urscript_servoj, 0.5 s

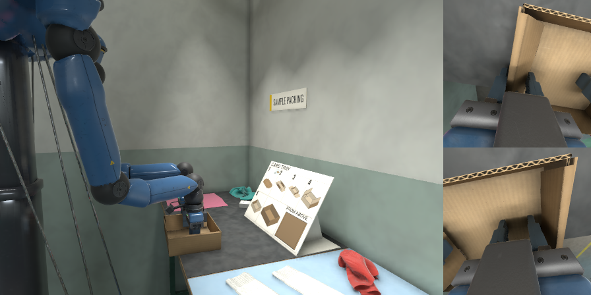R joints -29 6 82 0 -87 34, 419 -27 15, 1 0 -100, -9 -100 0, 40. L joints -14 0 92 -2 -92 8, 425 136 35, 0 3 -100, -10 -99 -3, 38. Torso joints 782. Base. Camera 155 -942 462, 38 92 -10, 93 -38 -1
servoj([-0.5089, 0.0980, 1.4292, -0.0032, -1.5245, 0.6017]) # right
rq_move(147) # right
servoj([-0.2448, -0.0002, 1.6069, -0.0281, -1.6098, 0.1422]) # left
rq_move(153) # left
set_torso([0.782])
set_base([0.000, 0.000, 0.0000])

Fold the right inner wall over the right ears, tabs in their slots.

servoj([-0.5077, 0.0987, 1.4069, -0.0034, -1.5078, 0.6008]) # right
servoj([-0.2896, 0.0130, 1.5800, -0.1269, -1.6195, 0.1874]) # left
rq_move(180) # left
set_base([0.000, 0.000, -0.0002])
